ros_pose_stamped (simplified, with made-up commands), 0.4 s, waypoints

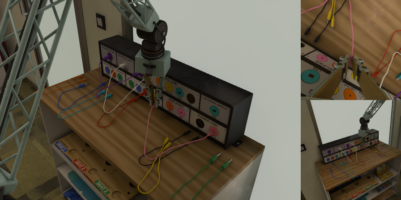R 208 -736 108, 6 -10 -99, 90 44 1, 11. Base. Camera -547 -4 817, 61 -57 -56, -69 -73 0
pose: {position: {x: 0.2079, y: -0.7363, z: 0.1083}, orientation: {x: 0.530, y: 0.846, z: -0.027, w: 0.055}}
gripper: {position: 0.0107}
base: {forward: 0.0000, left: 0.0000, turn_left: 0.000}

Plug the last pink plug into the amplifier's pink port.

pose: {position: {x: 0.1425, y: -0.7553, z: 0.0862}, orientation: {x: 0.644, y: 0.763, z: -0.039, w: 0.043}}
gripper: {position: 0.0000}
base: {forward: 0.0000, left: -0.0002, turn_left: 0.000}
